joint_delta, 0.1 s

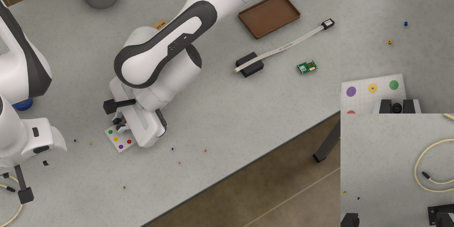R joints -1 -12 -14 164 -3 26 -175, 413 -445 154, 4 2 -100, -29 -96 -3, 80. L joints 8 65 56 112 62 -7 48, 388 -191 20, -12 -71 -69, -99 16 0, 12. Camera 913 -440 1248, -35 27 -90, 59 81 2

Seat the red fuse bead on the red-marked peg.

L491482505514506503505500
